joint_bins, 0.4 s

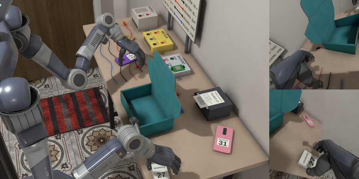R joints 71 40 -73 105 28 -77 24, 502 -301 62, 1 3 -100, 99 -14 1, 69, tips 15 6 125, 21 90 125, 4 91 125, -12 90 122, -28 92 108. L joints -9 43 45 86 8 -102 -60, 552 262 92, 2 -7 -100, -84 54 -6, 84, tips 15 3 124, 21 -95 125, 4 -97 125, -12 -97 122, -28 -97 106. Torso joints 556. Base. Camera 202 -977 1118, 21 70 -68, 96 -29 0

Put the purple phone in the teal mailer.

129 127 128 128 128 129 127 188 128 118 128 128 130 128 128 128 128 128 128 128 129 128 128 198 172 105 25 131 124 51 223 128 128 128 128 128 128 128 128 128 128 128 128 128 128 128 128 128 128 128
